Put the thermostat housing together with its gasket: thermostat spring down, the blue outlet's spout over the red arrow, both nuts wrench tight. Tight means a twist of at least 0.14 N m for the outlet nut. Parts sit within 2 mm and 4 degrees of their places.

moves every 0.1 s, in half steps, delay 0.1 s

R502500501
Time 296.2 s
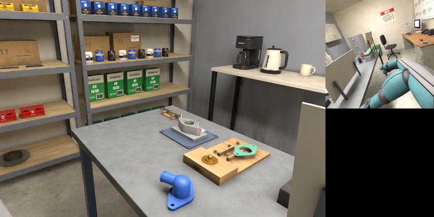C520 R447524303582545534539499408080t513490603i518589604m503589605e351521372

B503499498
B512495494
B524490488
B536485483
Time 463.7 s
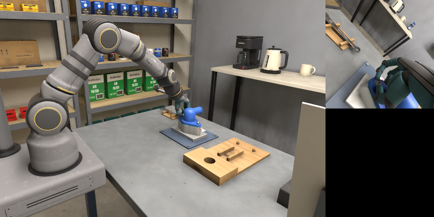C520 R523595485499600500579500561001t508529591i521548592m506537563e457509418

Rt505502498i496497497
Rt505503498i496496497
Rt505503498
hold
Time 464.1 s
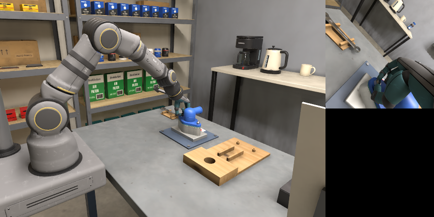C520 R523595485499600500579500561003t514527590i515549592m506537563e457509418

Rt501498500i500501500
Rt501497500i500504500
Rt500496500i499505500
Rt497498500i502503500
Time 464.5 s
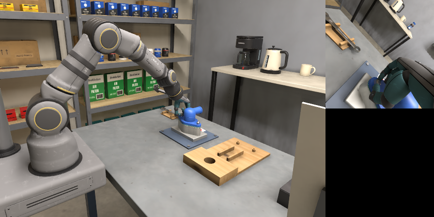C520 R523595485499600500579500561007t516525590i515552592m506537563e457509418

Rt493499500i507500500
Rt490501500i509497499
Rt491502500
Rt496503500i503496499
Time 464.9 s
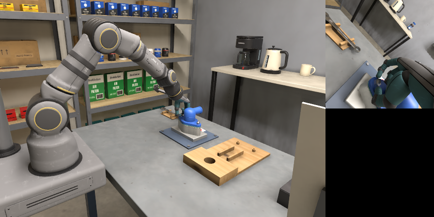C520 R523595485499600500579500561006t506525590i523551591m506537563e457509418

Rt501505499i499494499
Rt504507499i497493499
Rt505505499
Ri497496499
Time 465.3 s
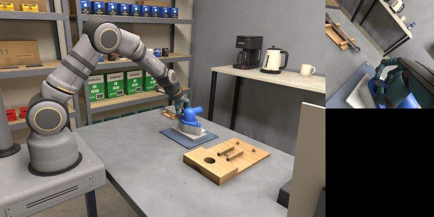C520 R523595485499600500579500561000t507529590i523546592m506537563e457509418

hold
Rt504502499i496497498
Rt505502499i496497498
Rt506502499i496497498
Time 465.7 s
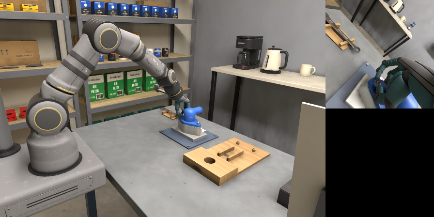C520 R523595485499600500579500561001t509528590i520548592m506537563e457509418

Rt506502499i496497498
hold
Rt504503499i498496498
Rt502499500i499500499
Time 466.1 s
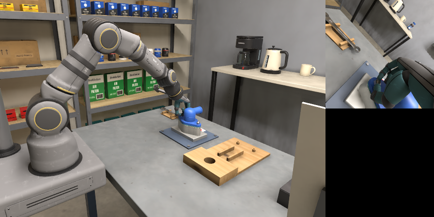C520 R523595485499600500579500561003t514527590i516549592m506537563e457509418

Rt502497500i499503500
Rt501496500i499505500
Rt499497500i501504500
Rt494499500i504501500
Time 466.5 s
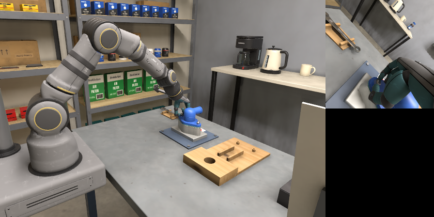C520 R523595485499600500579501561008t515524590i515553592m506537563e457509418

Rt490501500i508498500
Rt490502500i509496500
Rt494503500i505496499
Rt499504500i500495499
